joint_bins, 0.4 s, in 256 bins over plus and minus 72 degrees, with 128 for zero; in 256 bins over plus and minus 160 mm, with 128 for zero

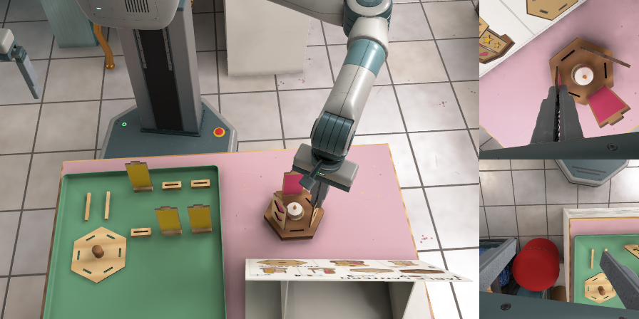R joints 116 39 -89 115 -65 97 -103, 495 -167 1149, 0 0 -100, 0 100 0, 128. L joints 102 66 -104 85 -85 88 -2, 602 550 966, 0 0 -100, -34 -94 0, 3. Torso joints 687. Base. Camera 1227 446 2055, -55 -7 -83, -11 99 -1

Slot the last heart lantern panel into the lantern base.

128 128 128 128 128 128 128 255 127 128 128 128 128 127 128 0 128 128 128 128
